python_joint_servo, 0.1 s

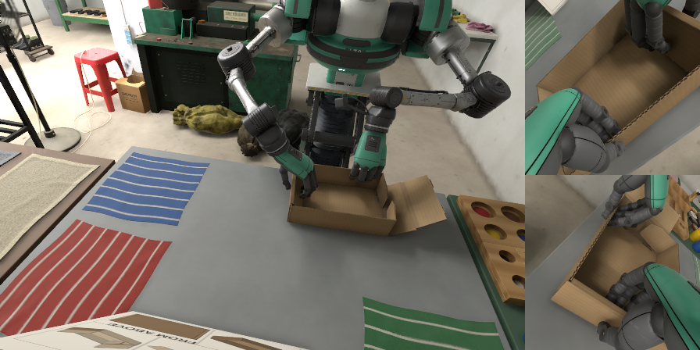R joints 71 33 -63 67 -82 75 112, 572 -123 834, 0 -1 -100, -3 100 -1, 24, tips 16 31 124, 21 70 126, 5 71 125, -12 71 121, -28 67 109. L joints 70 32 -73 104 47 -84 63, 498 34 845, -22 -1 -97, -97 8 22, 0, tips 15 -39 124, 21 -52 125, 3 -50 125, -12 -48 122, -28 -49 109. Torso joints 229. Base. Camera 1157 -122 1357, -75 -12 -65, -19 98 5
right.servo_j([1.239, 0.572, -1.102, 1.164, -1.430, 1.311, 1.959])
right.gripper.move(0.024)
right.move_thumb(0.016, 0.031, 0.124)
right.move_index(0.021, 0.070, 0.126)
right.move_middle(0.005, 0.071, 0.125)
right.move_ring(-0.012, 0.071, 0.121)
right.move_little(-0.028, 0.067, 0.109)
left.servo_j([1.229, 0.555, -1.273, 1.811, 0.817, -1.467, 1.099])
left.gripper.move(0.000)
left.move_thumb(0.015, -0.039, 0.124)
left.move_index(0.021, -0.052, 0.125)
left.move_middle(0.003, -0.050, 0.125)
left.move_ring(-0.012, -0.048, 0.122)
left.move_little(-0.028, -0.049, 0.109)
torso.move(0.229)
base.move(0.000, 0.000, 0.000)

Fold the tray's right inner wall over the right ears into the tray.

right.servo_j([1.238, 0.570, -1.103, 1.161, -1.431, 1.311, 1.957])
right.gripper.move(0.008)
right.move_thumb(0.016, 0.037, 0.122)
right.move_index(0.021, 0.064, 0.125)
right.move_middle(0.004, 0.068, 0.125)
right.move_ring(-0.012, 0.071, 0.122)
left.servo_j([1.226, 0.556, -1.274, 1.808, 0.817, -1.466, 1.099])
left.move_thumb(0.015, -0.074, 0.105)
left.move_index(0.019, -0.035, 0.116)
left.move_middle(0.005, -0.041, 0.121)
left.move_ring(-0.012, -0.045, 0.120)
